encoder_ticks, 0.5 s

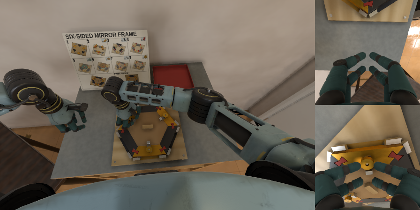R joints 61 -8 -81 71 62 -100 114, 382 95 40, -10 -13 -99, 80 -60 0, 23, tips 18 -20 108, 19 19 108, -19 17 107, -19 -16 107. L joints 117 83 -124 135 -93 83 -128, 341 290 140, 0 0 -100, -100 -1 0, 7, tips 19 12 131, 19 -11 131, -19 -12 131, -19 11 131. Torso joints 752. Base. Head -5 58. Camera 122 -4 587, 53 -5 -85, -9 -100 0
2742,1955,1121,2855,2758,911,3340,23,18,-20,108,19,19,108,-19,17,107,-19,-16,107,3381,2997,636,3586,990,2989,589,7,19,12,131,19,-11,131,-19,-12,131,-19,11,131,752,0,0,2048,1990,2708

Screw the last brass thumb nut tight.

2816,1965,1032,2886,2776,964,2821,25,18,-20,109,19,21,109,-19,21,109,-19,-21,109,3381,2997,636,3587,989,2989,590,7,19,12,131,19,-12,131,-19,-12,131,-19,12,131,752,0,0,2048,1991,2708
